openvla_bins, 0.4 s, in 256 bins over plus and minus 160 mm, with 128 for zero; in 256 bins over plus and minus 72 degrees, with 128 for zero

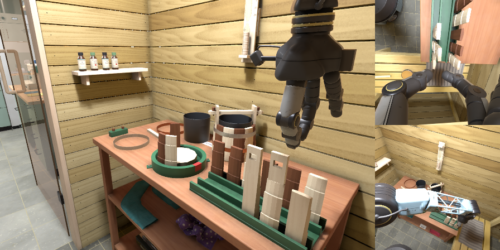R 212 15 427, 7 92 38, 71 -31 63, 17, tips 0 -21 175, 30 125 157, 0 19 178, -30 124 157. Camera 1191, 0 -95 -31

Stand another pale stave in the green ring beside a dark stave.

136 176 134 128 130 128 29 128 128 128 128 128 128 128 128 128 128 128 128
